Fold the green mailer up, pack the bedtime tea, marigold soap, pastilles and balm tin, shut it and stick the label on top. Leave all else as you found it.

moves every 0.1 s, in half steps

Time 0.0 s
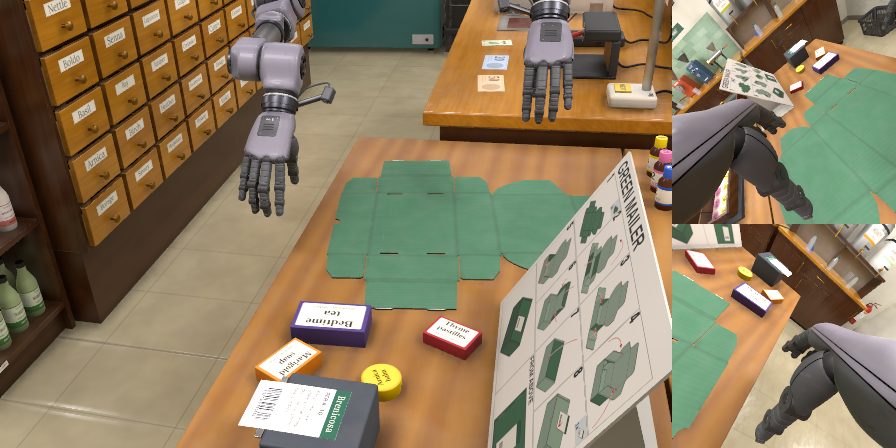C530 R468639526500600500474500403096t515488623i526605624m505606625r484606622l460602603e464580631 L578612545500600500526500597096t515512623i526395624m505394625r484394622l460398603e613580643

hold
Lm500502500
Lm500519499r501511501l500502501
Lm500544485r504542494l505524507
Li500501500m500556462r505563467l511553495
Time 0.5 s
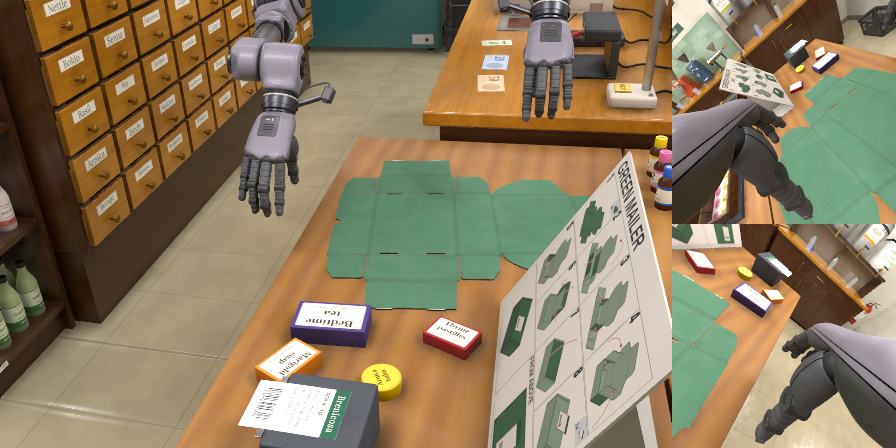C530 R468639526500600500474500403096t515488623i526605624m505606625r484606622l460602603e464580631 L578612545500600500526500597086t515512623i526395624m505427618r486422621l463412609e613580643

Lm500542456r504552447l512561467
Lm500519468r501524456l507540453
Lr500504478l502511465
Lm500501494r500501493l499498484
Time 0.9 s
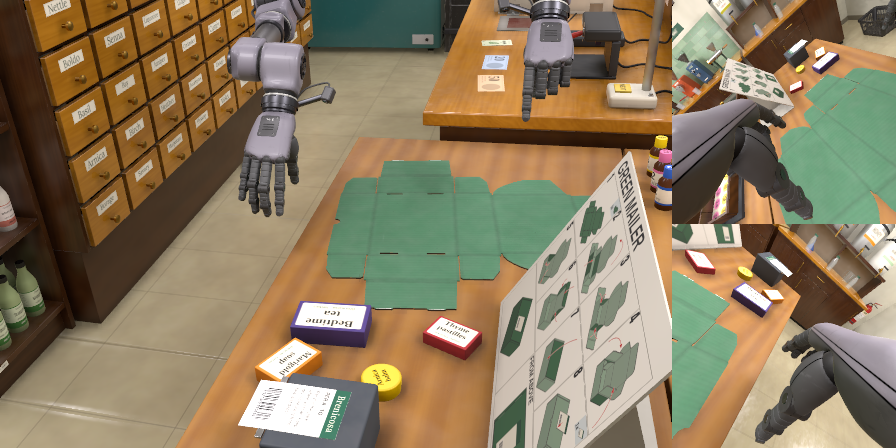C530 R468639526500600500474500403096t515488623i526605624m505606625r484606622l460602603e464580631 L578612545500600500526500597071t515512623i526396624m505457579r489460571l473463564e613580643

Lm500500495r500500495l500499494
Rt507504501i500503499m500501500
Rt537527501i501509496m500509499r500504499 Lr500499498
Rt558557487i503525486m500522495r499514495l499505497 Ll500500499
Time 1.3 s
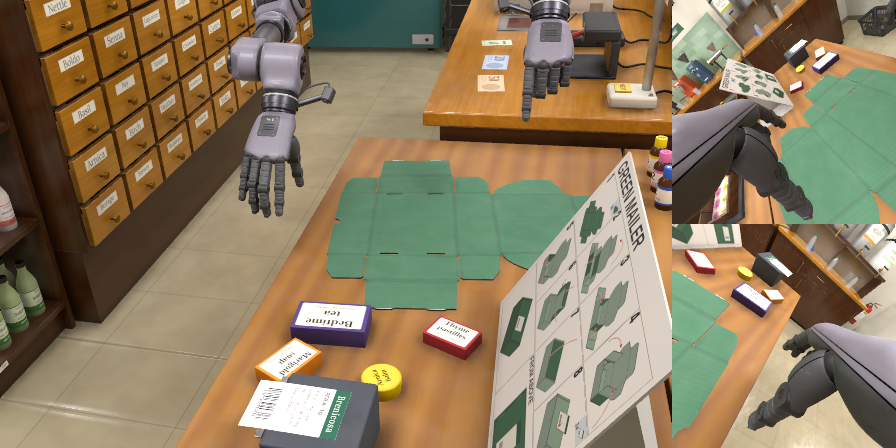C530 R468639526500600500474500403095t538501625i526610623m505612625r484608621l460602603e464580631 L578612545500600500526500597071t515512623i526396624m505457574r489460566l473463560e613580643

Rt551582467i504532477m500539482r497528485l498510493
Rt512589453i504530475m500536479r497531480l496517486
Rt486563463i502516485l496517484
Ri501505495m500508493r499509492l498507493
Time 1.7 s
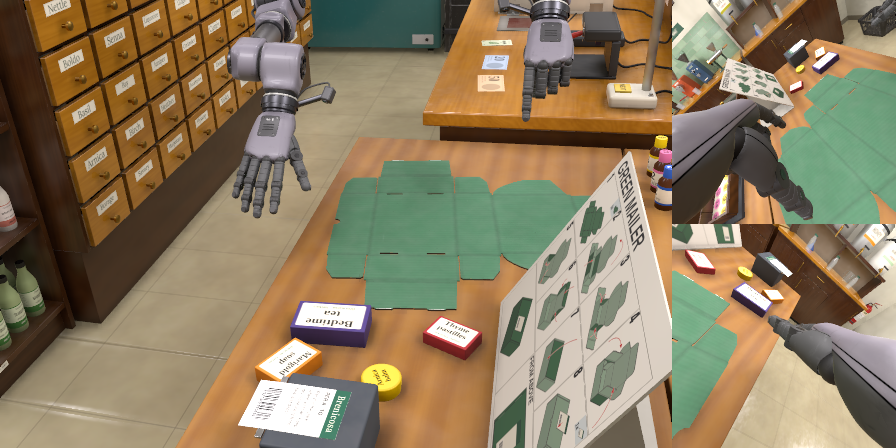C530 R468639526500600500474500403038t572591580i530640601m505650605r480640603l457618590e464580631 L578612545500600500526500597071t515512623i526396624m505457574r489460566l473462560e613580643

Rt487510496i500499502m500499500l500502498
Rt494494506i497474520m500478515r501489509l500499501
Rt492479512i494441528m500425517r505449520l505477514
Rt482464511i492419520m500400482r508409497l513437509
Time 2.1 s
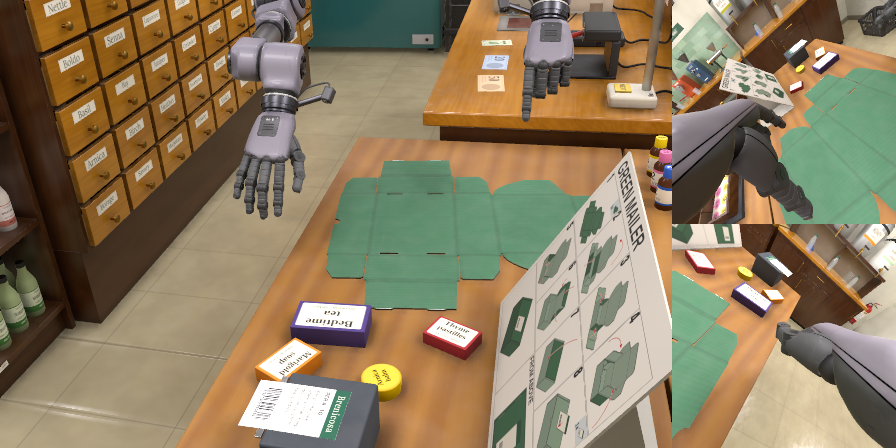C530 R468639526500600500474500403000t555589585i526602626m505602625r483610619l459607599e464580631 L578612545500600500526500597071t515512623i526396624m505457574r489460566l473462560e613580643

Rt470455502i493433505m500420455r507414458l516422477
Rt471463495m500465454r503450447l511445458
Rt480476493i499486497l504479464
Rt492491496i500496499r500499490
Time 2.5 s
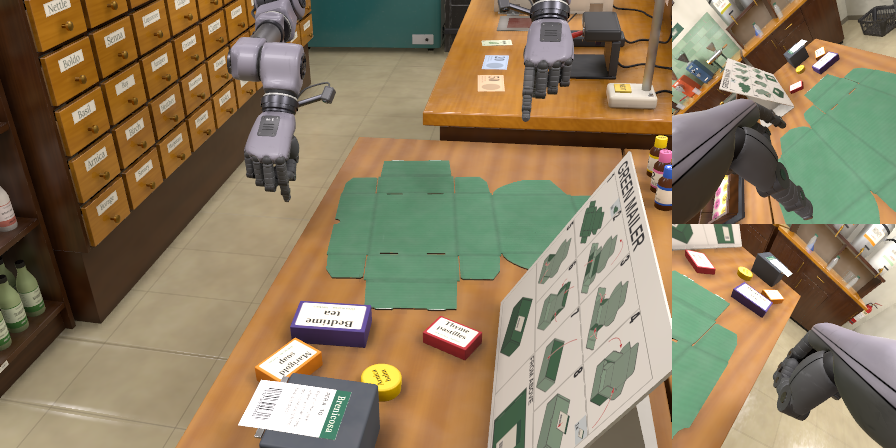C530 R468639526500600500474500403000t524547582i521550625m505544575r489540568l473537564e464580631 L578612545500600500526500597071t515512623i526396624m505457574r489460566l473462560e613580643

Rt496497498r500500497l500500495
Rt498498499i500498499l500501497
R493502497497502502500
R485502493491504504500t499499499i500499500l500500499
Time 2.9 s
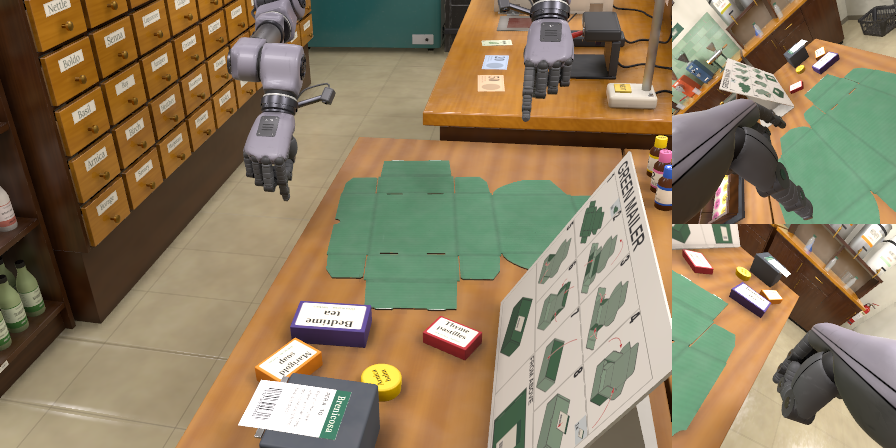C530 R467639525499600498473498404000t521544581i520547624m505544575r489540567l473538560e464580631 L578612545500600500526500597071t515512623i526396624m505457574r489460566l473462560e613580643

R476504490485506506500
R466504487480508507500
R459502485475510510500
R454498484469510512500
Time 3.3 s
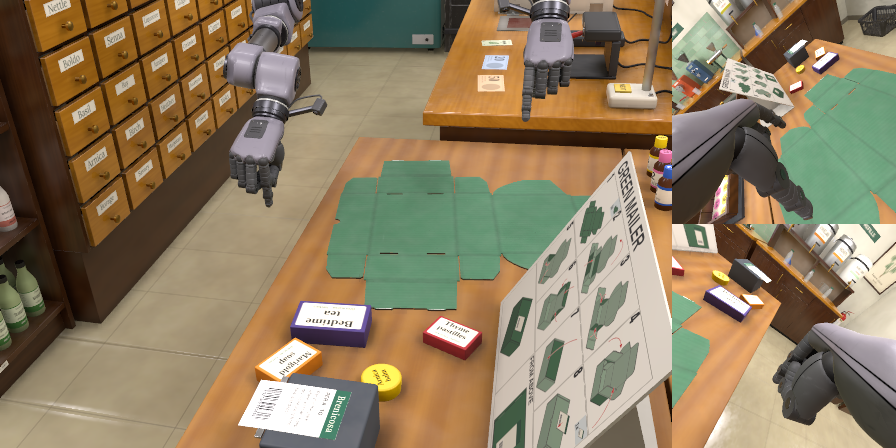C530 R459640522492598482468480407000t521544580i520547625m505544575r489540566l473538560e463582634 L578612545500600500526500597071t515512623i526396624m505457574r489460566l473462560e613580643

R454496484462506512500
R455490486458502513500
R460484489456498514500
R470476492452492515500
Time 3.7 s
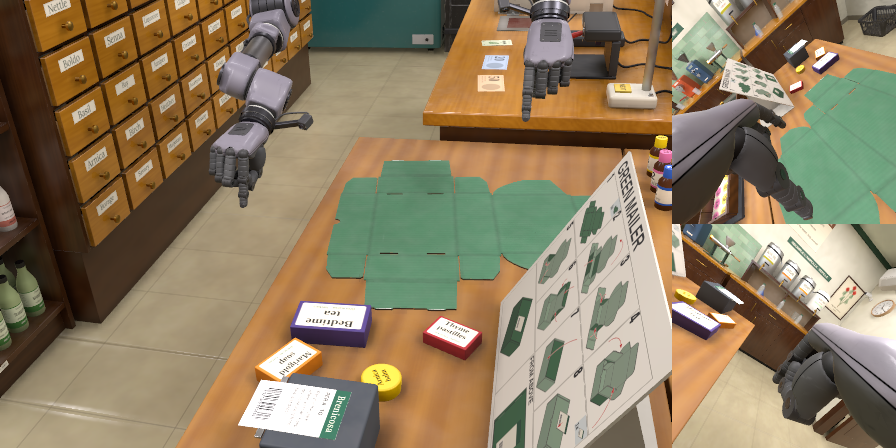C530 R449636517483586452471449419000t521544580i520547624m505544575r489540566l473538560e461585639 L578612545500600500526500597071t515512623i526396624m505457574r489460566l473462560e613580643

R483468500452482515500
R497454500451472518500
R518438497451462525500
R537430500455452530500
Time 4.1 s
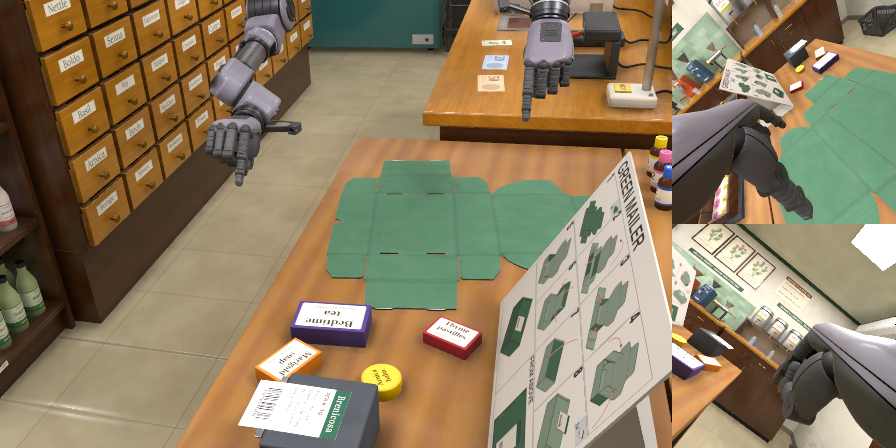C530 R451624516487560421500420440000t521544580i520547624m505544575r489540566l473538560e458589646 L578612545500600500526500597071t515512623i526396624m505457574r489460566l473462560e613580643

R554440513462446530500
R565464529474440529500
R567486545482436530500
R564508558494434529500
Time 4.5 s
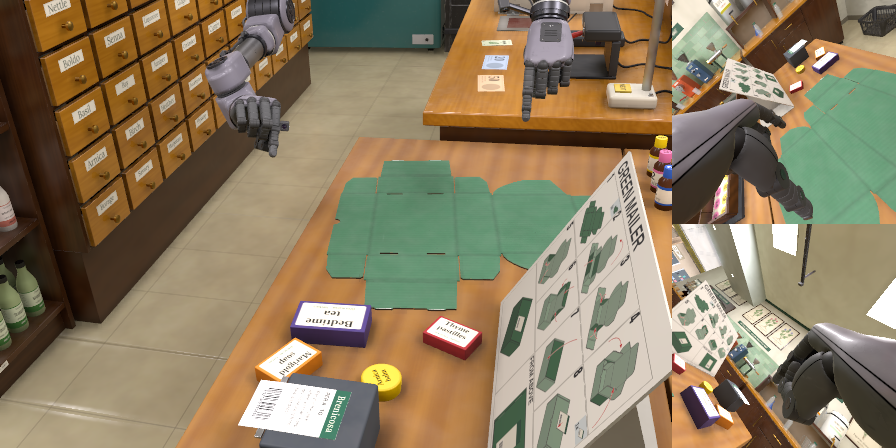C530 R466617523515545412541416464000t521544580i520547624m505544575r489540566l473538560e457590650 L578612545500600500526500597071t515512623i526396624m505457574r489460566l473462560e613580643

R557528570505436528500
R546542581514438529500
R531548584520444528500
R515552583526450526500
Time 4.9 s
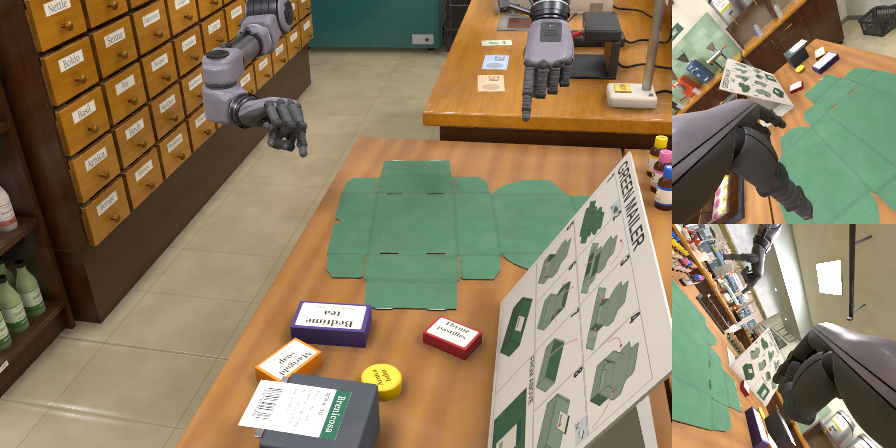C530 R476627542539560430570431480000t521544580i520547624m505544575r489540566l473538560e456591653 L578612545500600500526500597071t515512623i526396624m505457574r489460566l473462560e613580643

R502554582529456526500
R493550579529464523500
R487540568527472520500
R484532561526476519500
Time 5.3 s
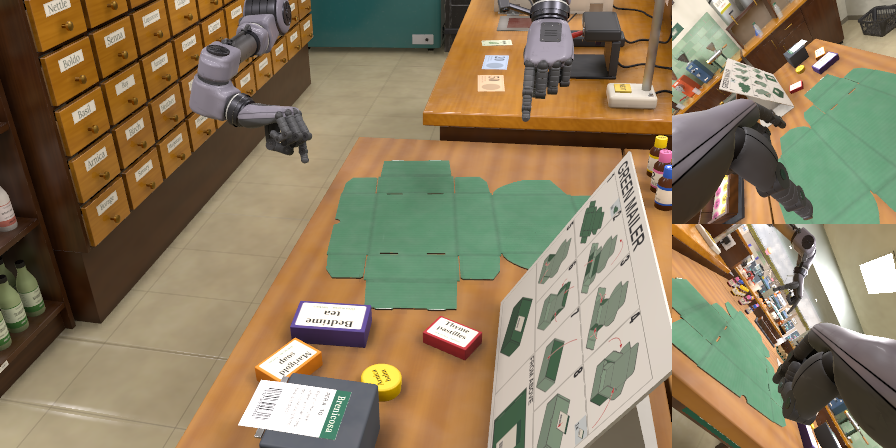C530 R474637558542577453583446486000t521544580i520547624m505544575r489540566l473538560e454592655 L578612545500600500526500597071t515512623i526396624m505457574r489460566l473462560e613580643

R483526549523482515500
R486518535517488510500
R491510521510492507500
R496504508
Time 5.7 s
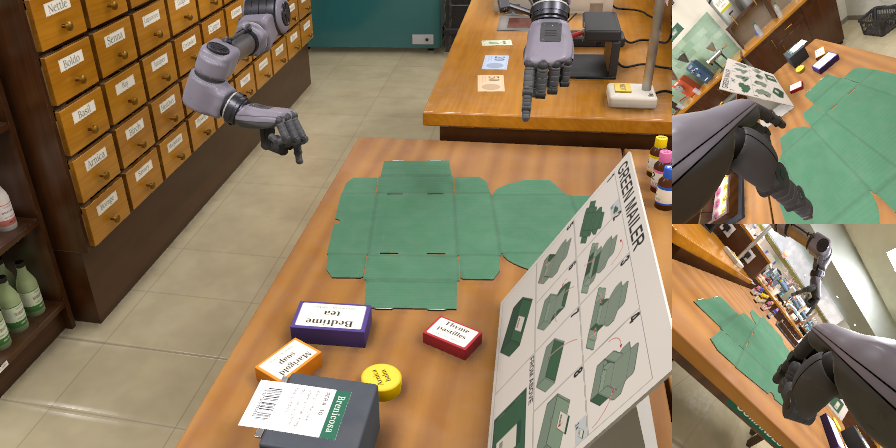C530 R471642567539586468589456489000t521544580i520547624m505544575r489540566l473538560e454592656 L578612545500600500526500597071t515512623i526396624m505457574r489460566l473462560e613580643

hold
hold
L488530497506518498500t500499500i500502501
R502498499 L474562494510538497500t500496501i499508501
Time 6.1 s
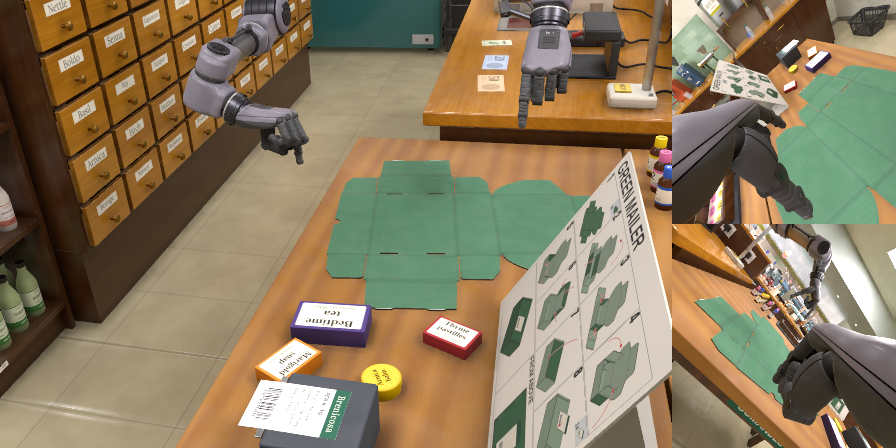C530 R471642567539586468589456489000t521544580i520547624m505544575r489540566l473538560e454592656 L577614545501600502531498595071t515512623i526396625m505457574r489460566l473462560e611581643

L453580492512554499500t500493501i499512501
L438588493511566502500t500491501i499513500
L420582491504570509500t500490501i499511495
R500500500 L405570492498572514500t500490498i499510491
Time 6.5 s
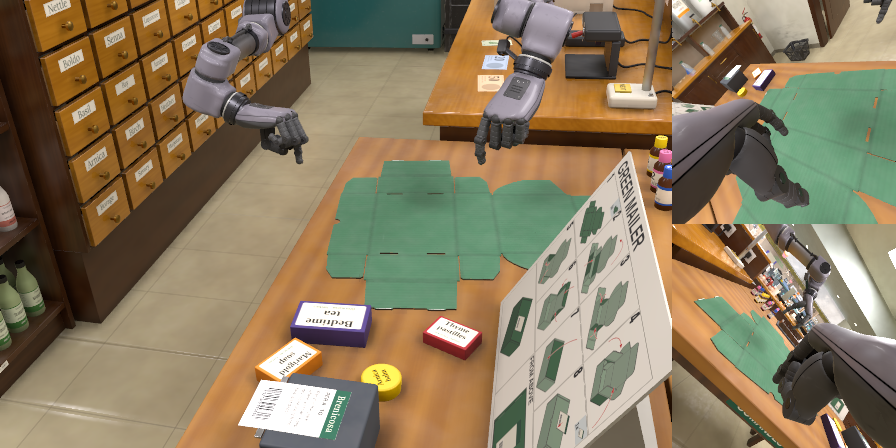C530 R471641567539586468589456489000t521544580i520547624m505544575r489540566l473538560e454592656 L564632543501600508570494571053t515502624i524412625m505457574r489460566l473462560e595588635

L396556496491570519500t500489493i499510487
L393540498486564522500t500489488i499509488
L396528499485558523500t500489486i500503493
L401518500483550524500t500492492i500499500
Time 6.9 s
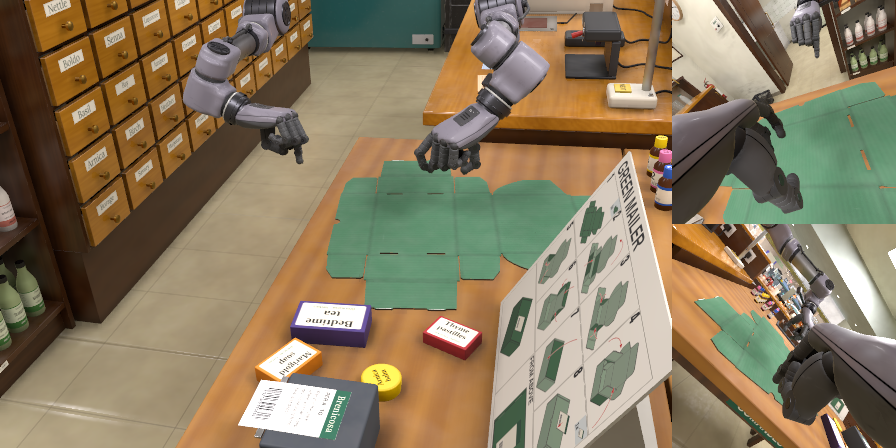C530 R471641567539586468589456489000t521544580i520547624m505544575r489540566l473538560e454592656 L537643542485599501596514524031t515486611i524423610m505457574r489460566l473462560e578590625

L424510500485536521500t500493500i499507498m500500499r500500499l500500499
L454506501491522511500t500500499i500501499m500500501r500499500l500501500
L480502500496512505500t500501500i500499500m500500501r500499500l500500501
L494500499t501490494i500507497m500500498r500500499l500500499
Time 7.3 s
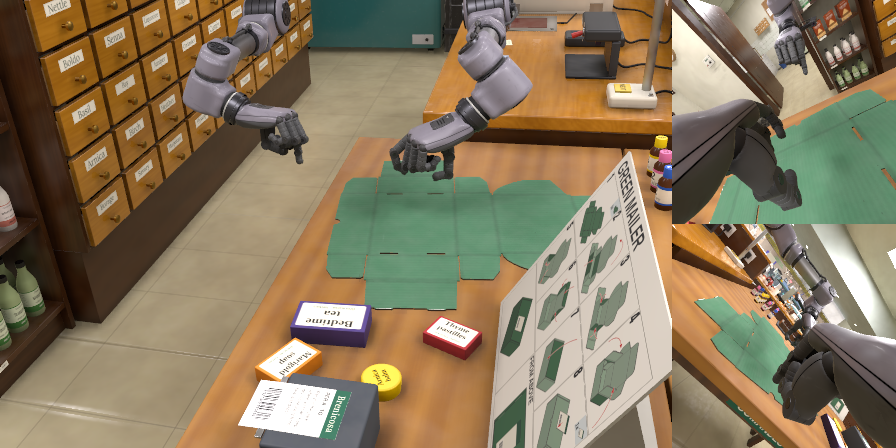C530 R471641567539586468589456489000t521544580i520547624m505544575r489540566l473538560e454592656 L528644542478597498597523508028t515484610i524424610m505457575r489459566l473463560e571590621

Lt500501498i500500499m500500499r500501500l500499500
Lt500502500i500501500
Lt499505500i500495501m500500501r500500501l500500501
Lt500501500i500498501m500500501
B500499501
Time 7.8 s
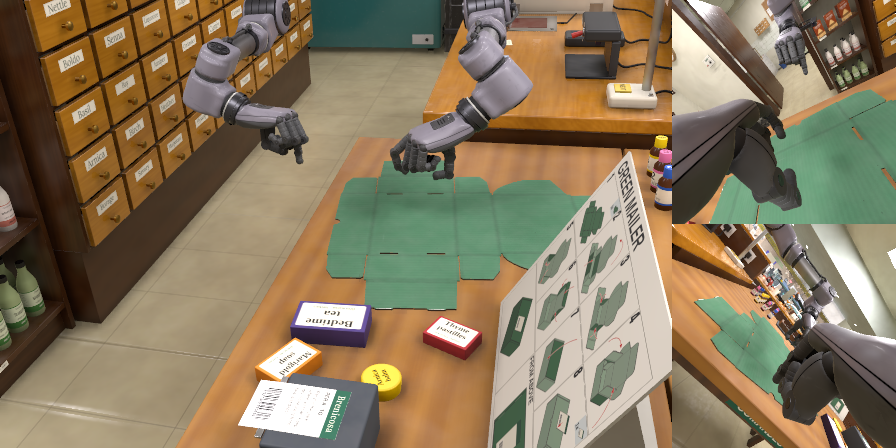C530 R471641567539586468589456489000t521544580i520547624m505544575r489540566l473538560e454592656 L528644542478597498597522508027t515483609i523425609m505457574r489460566l473462560e571590621

B502496506
B504492513
B505488519
B507484526
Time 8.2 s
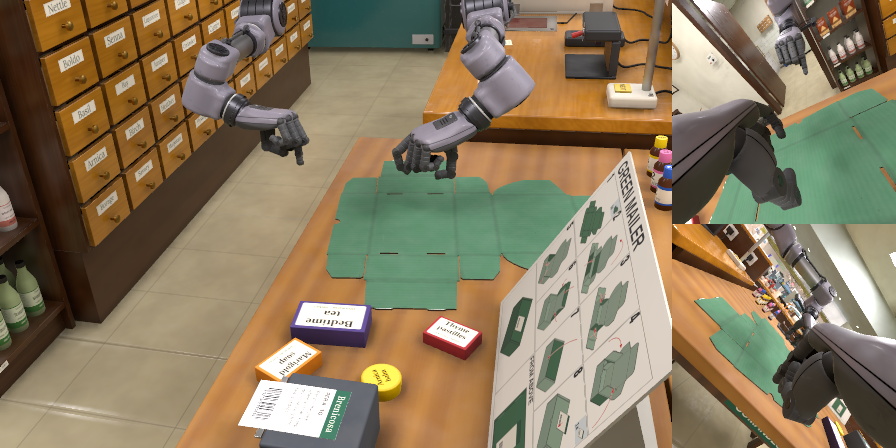C530 R472641565540586469589456492000t521544580i520547624m505544575r489540566l473538560e451592654 L529644542478597498597522512027t516482609i523425610m505457574r489460566l473462560e570590622

B509480533
B512476539
B514472544
B515468550
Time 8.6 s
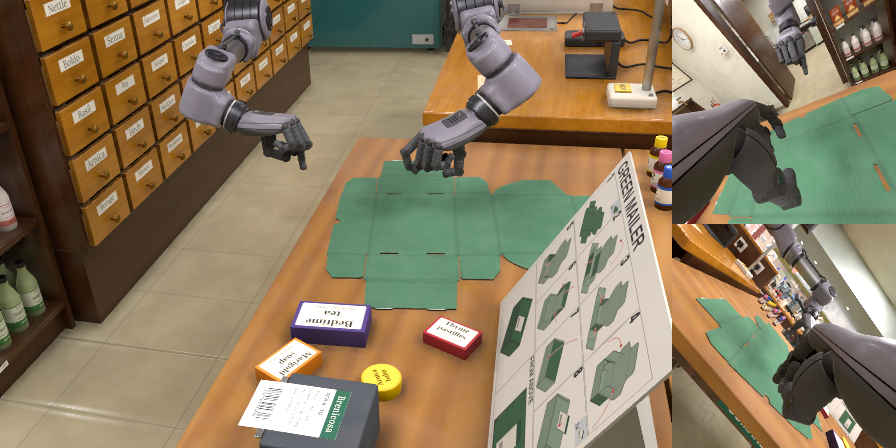C530 R474642559543586474590456502000t521544580i520547624m505544575r489540566l473538560e443592644 L534644543478597495595522523027t516482609i523425610m505457574r489460566l473462560e565590627

B516465555
B518463559
B520461564
B522458569
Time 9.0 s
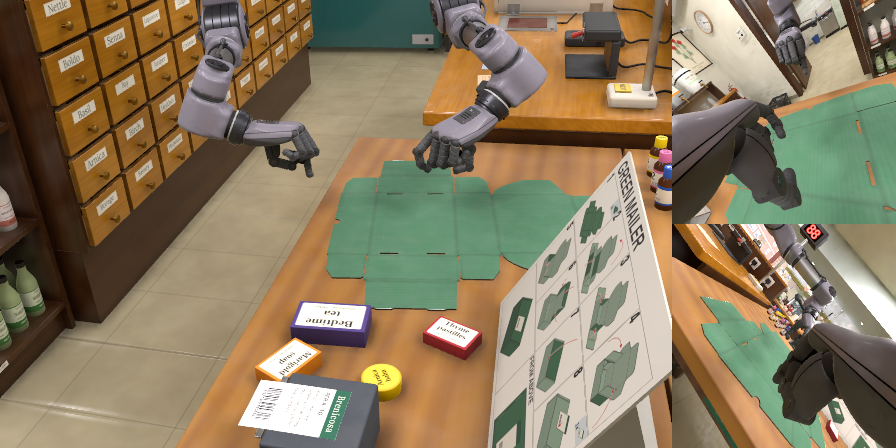C530 R478642550547586482588456518000t521544580i520547624m505544575r489540566l473538560e432592628 L540644545479597491589522540027t516482609i523425610m505457574r489460566l473462560e555590633

B522456571
B523454575
B525452578
B526451580
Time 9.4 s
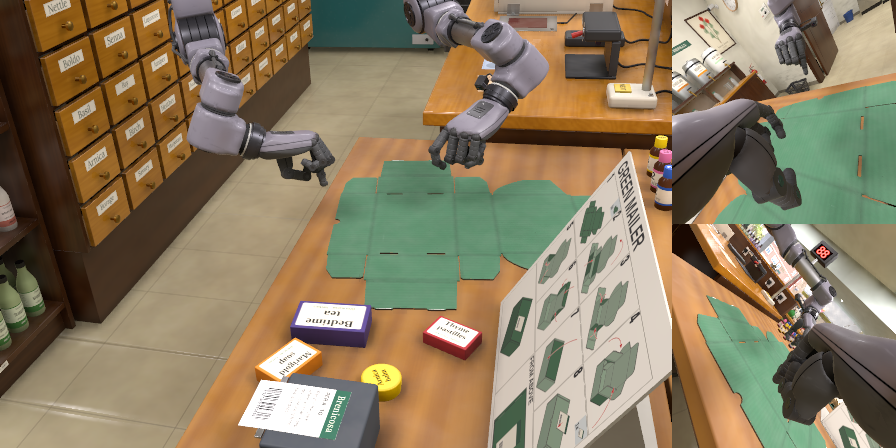C530 R485642539550586493581456538000t521544580i520547624m505544575r489540566l473538560e423592606 L546644549482597487578523559027t516482609i523425610m505457574r489460566l473462560e541590638

B526450581
B526450581
B526449584
B527449584
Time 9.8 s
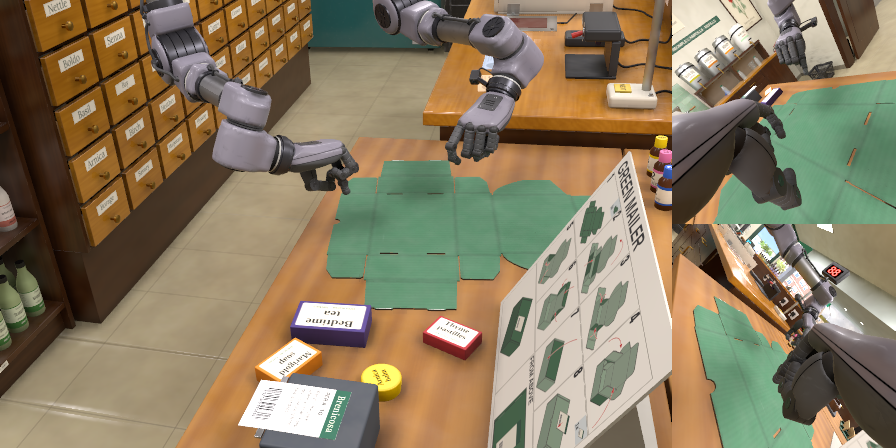C530 R496642530550586506569456557000t521544580i520547624m505544575r489540566l473538560e419592579 L553644555486597482560523576027t516482609i523425610m505457574r489460566l473462560e526590640

B527449583
B526450582
L500500500 B526450582
B525451580
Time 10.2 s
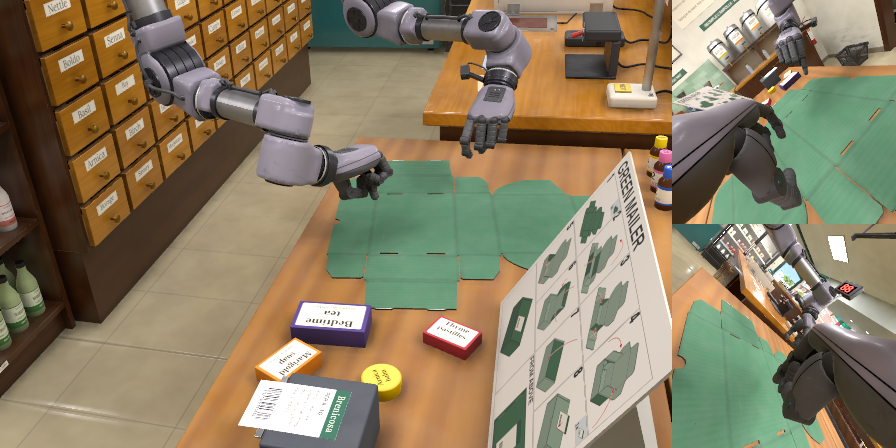C530 R507642525547586517555456571000t521544580i520547624m505544575r489540566l473538560e423592552 L557644561490597480542523588027t516482609i523425610m505457574r489460566l473462560e510590638

B524453576
B523455573
B522456571
B521458568
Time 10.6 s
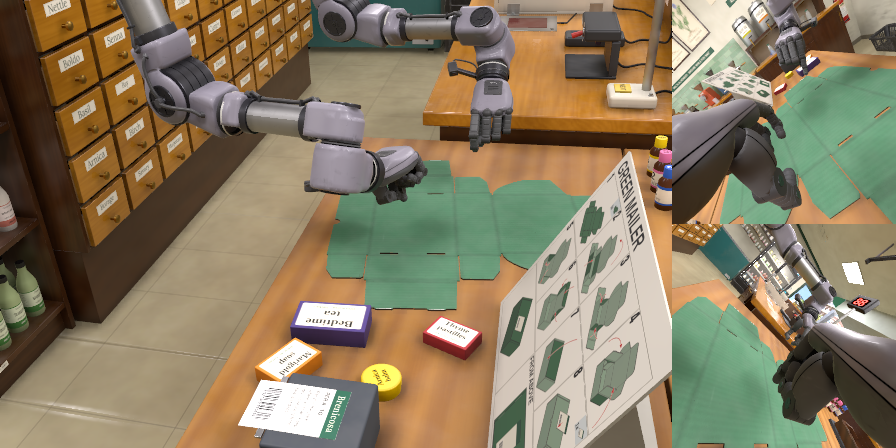C530 R520642522542586527537456582000t521544580i520547624m505544575r489540566l473538560e431592529 L560644569495597478521523595027t516482609i523425610m505457574r489460566l473462560e496590632

B519462562
B517465557
B516468552
B514471547
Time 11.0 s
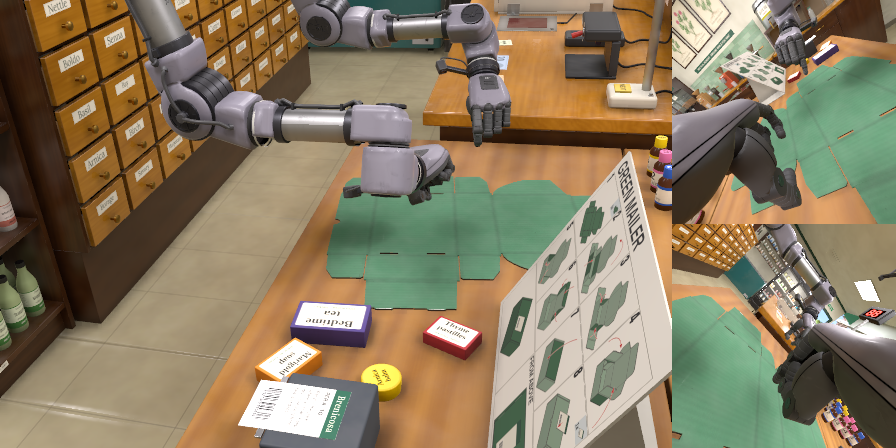C530 R531641522536586535521456587000t521544580i520547624m505544575r489540566l473538560e441592513 L561644575499597477502523597027t516482609i523425610m505457574r489460566l473462560e487590626

B512474542
B511477536
B509481530
B507485524
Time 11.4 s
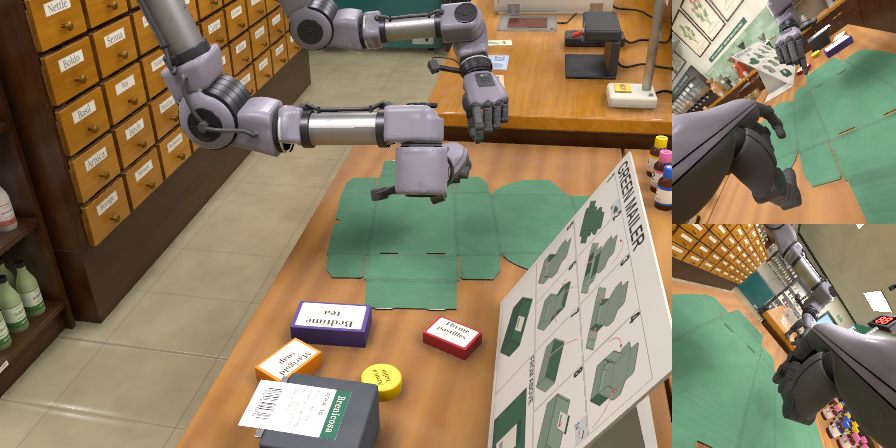C530 R538641522531586539509456589000t521544580i520547624m505544575r489540566l473538560e449592504 L561644580502597477490523597027t516482609i523425610m505457574r489460566l473462560e482590621

B505489518
B503493510
B501498504
hold
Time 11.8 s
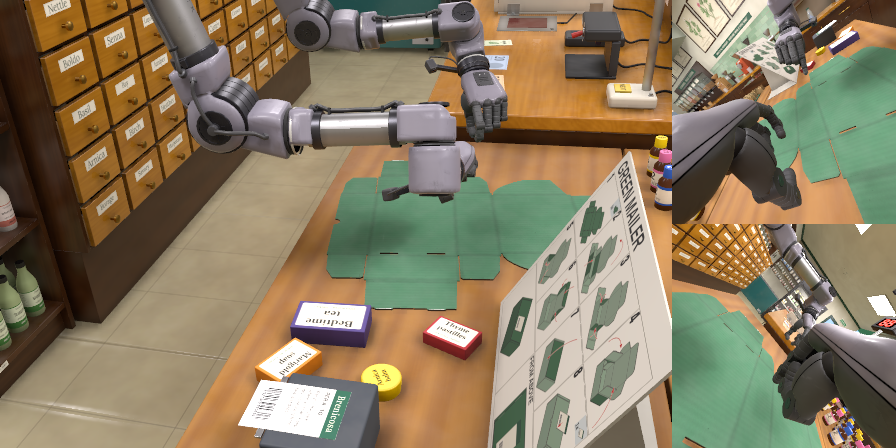C530 R540641523530586540506456590000t521544580i520547624m505544575r489540566l473538560e452592501 L561644581503597478486523596027t516482609i523425610m505457574r489460566l473462560e480590620

hold
hold
hold
R501532514 L492532496
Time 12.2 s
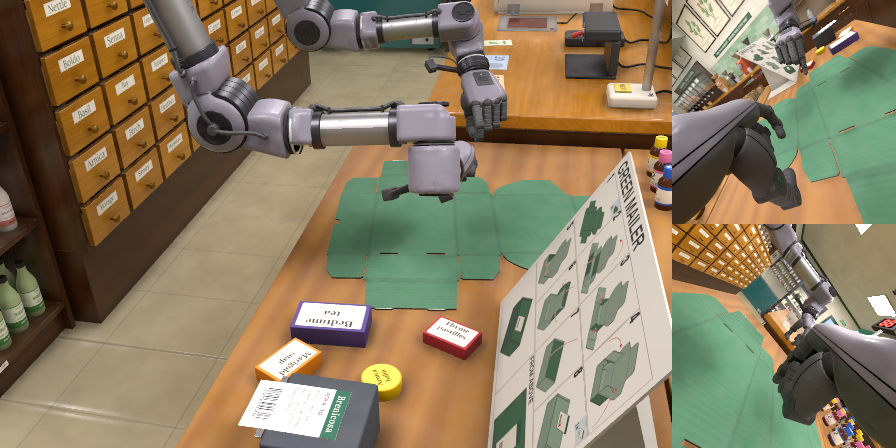C530 R540641523530586540506456590000t521544580i520547624m505544575r489540566l473538560e452592501 L561644581503597478486522596027t516482609i523425610m505457574r489460566l473462560e480590620

R502564530 L486562491
R502578533 L482578488
R503576528 L486574488
R502564516 L490560490
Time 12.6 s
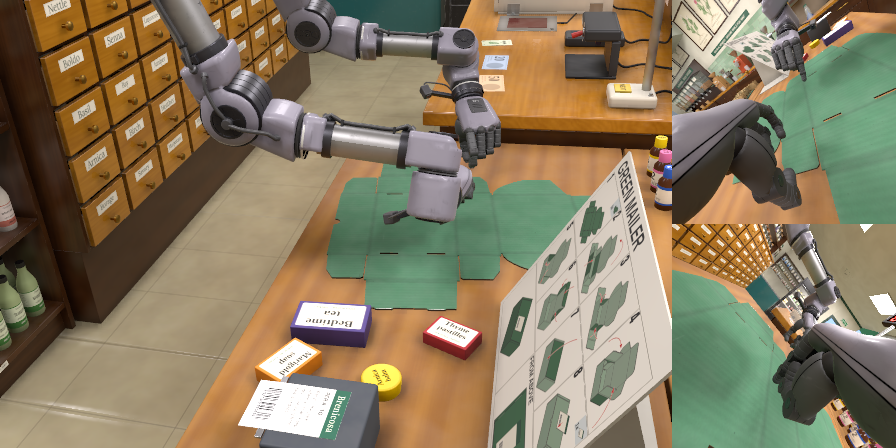C530 R540655529530586541506456589000t521544580i520547624m505544575r489540566l473538560e458590503 L558657579503597478486523596027t516482609i523425610m505457574r489460566l473462560e481590616

R500544507 L494542495
R500526500 L498524497
R497522500 L500512497
R497522502 L497510500
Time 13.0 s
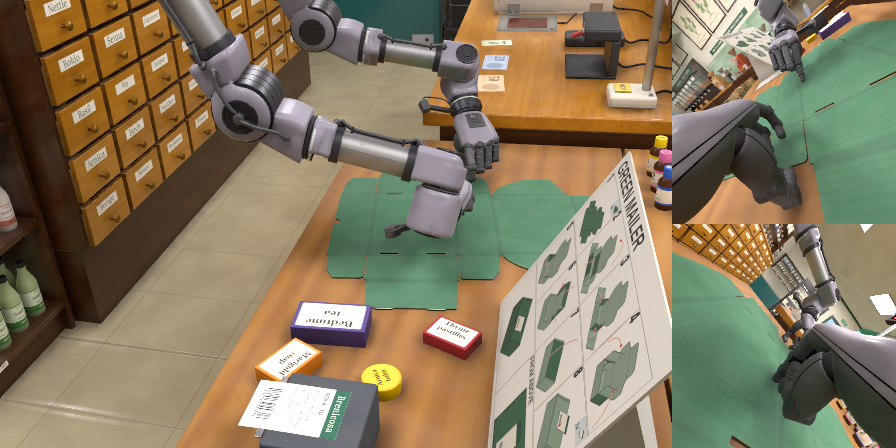C530 R541661530530586542506455589000t521544580i521548625m505544575r489540566l473538560e461589502 L558664578503598478486522597026t517482607i523425610m505457574r489460566l473462560e483589614

hold
Lt498501502
hold
L496506498t498502502
Ri500498499 L495504494t497502502
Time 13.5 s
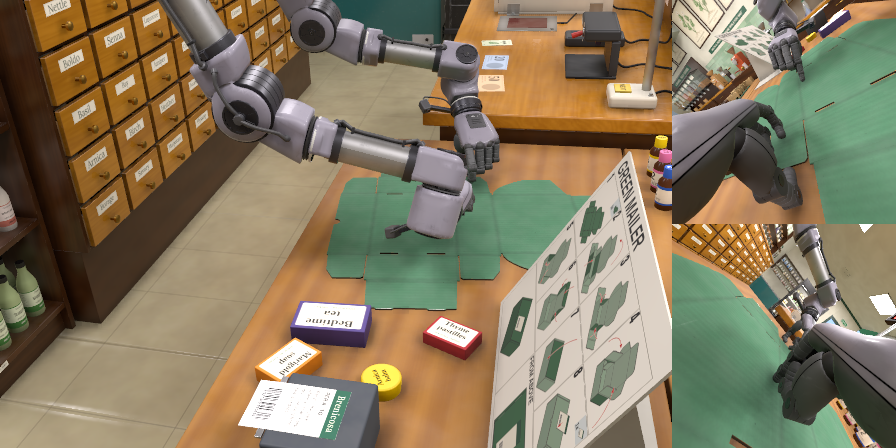C530 R541661530530586542506455589000t521544580i521549625m505544575r489540566l473538560e461589502 L558664578503598479486521597027t517482607i523425610m505457574r489460566l473462560e483589614

L493500490497500500500
Ri500497499 L493500487
L495502489
L496502491t500500501
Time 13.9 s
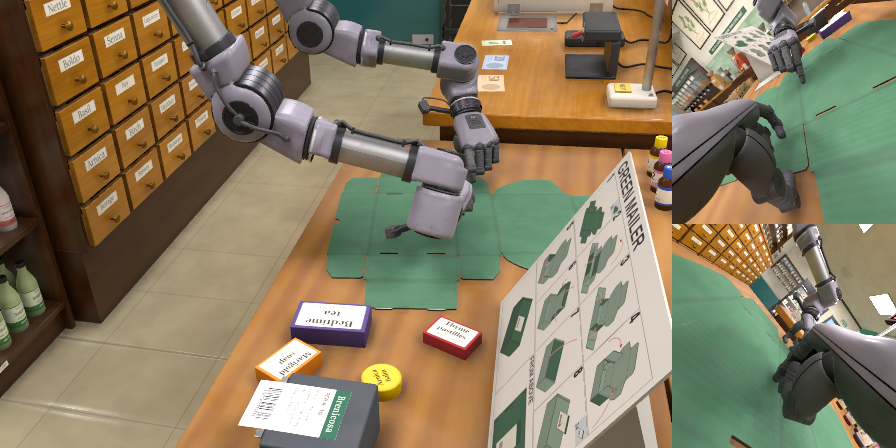C530 R541661530530586542506455589000t521544580i521548625m505544575r489540566l473538560e461589502 L557664576503598479486522597029t514484609i523425610m505457574r489460566l473462560e482590613

Ri500496499 L495502489
Lt501498501
hold
L497502492t502496500
Ri500496499 L497500492t503495500
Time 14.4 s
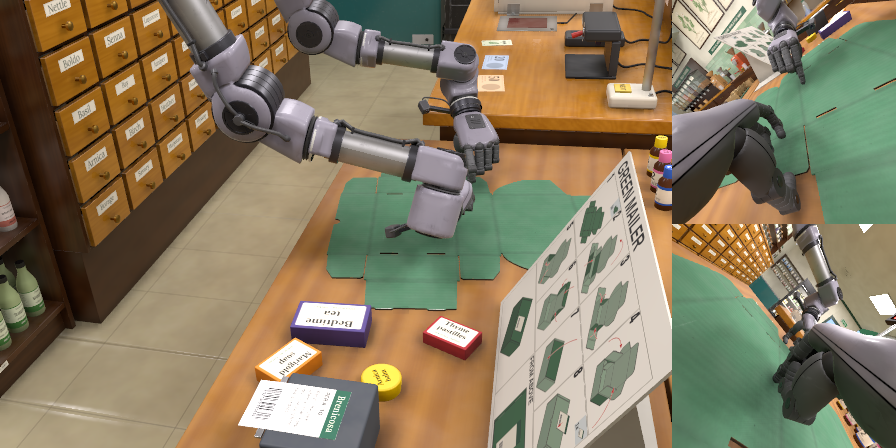C530 R541661530530586542506455589000t521544580i520548625m505544575r489540566l473538560e461589502 L557664576503598479486521597030t513486609i523425610m505457574r489460566l473462560e482590613

L497496492
L497494492t503494499
L495492494t503493498
L497490492t504492498
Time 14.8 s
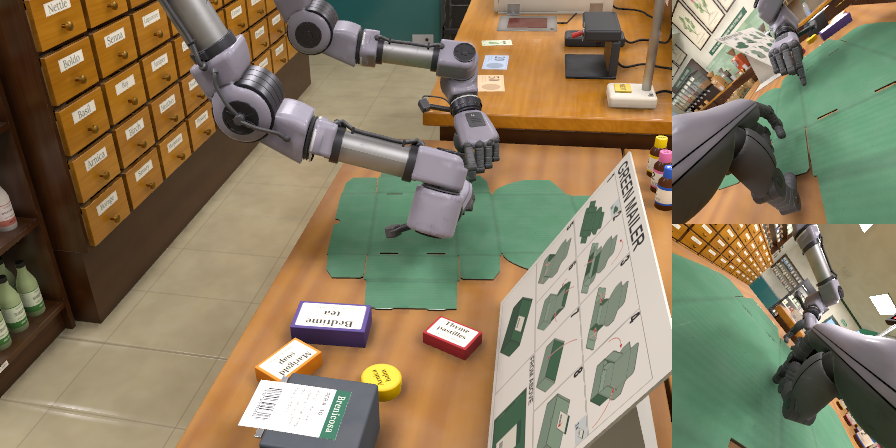C530 R541661531530586542506455589000t521544580i520547624m505544575r489540566l473538560e461589502 L557662575504598478486522597030t514486610i523425610m505457574r489460566l473462560e481590613

L496488491t504492498
L496488491t504491498
L495482486t504491497
L496476484t504490497
